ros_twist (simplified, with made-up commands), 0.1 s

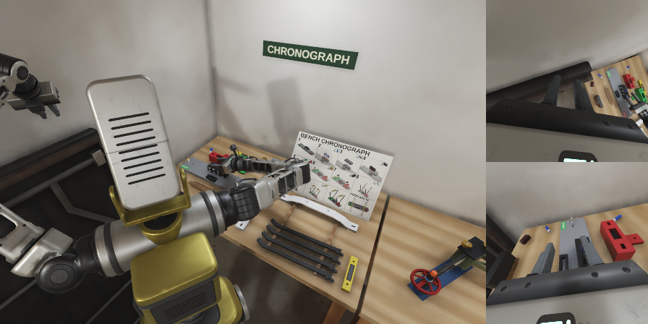R 565 -312 115, 79 52 -32, 55 -83 0, 50. L 518 235 539, 57 0 -82, 0 -100 0, 26. Base. Camera -395 -17 886, 72 -34 -61, -43 -90 -1

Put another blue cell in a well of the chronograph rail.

right_twist: {linear: {x: 0.115, y: 0.224, z: -0.022}, angular: {x: -0.14, y: 0.22, z: 0.18}}
right_gripper: {position: 0.050}
left_twist: {linear: {x: 0.000, y: 0.000, z: 0.000}, angular: {x: 0.00, y: 0.00, z: 0.00}}
left_gripper: {position: 0.026}
cmd_vel: {linear: {x: 0.000, y: 0.000}, angular: {z: 0.00}}
